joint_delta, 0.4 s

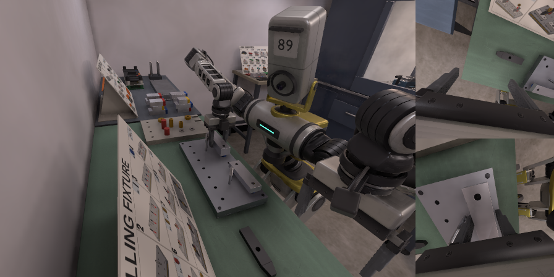R joints 137 38 -106 136 -54 76 3, 249 -109 31, 0 1 -100, -100 9 0, 48. L joints 162 69 -130 99 -63 115 -152, 336 391 154, 0 0 -100, 0 -100 0, 110. Torso joints 240. Base. Camera 632 474 449, -43 -75 -50, -88 47 6

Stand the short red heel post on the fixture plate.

R534508537455564558470500 L500499500499501501500500 T499
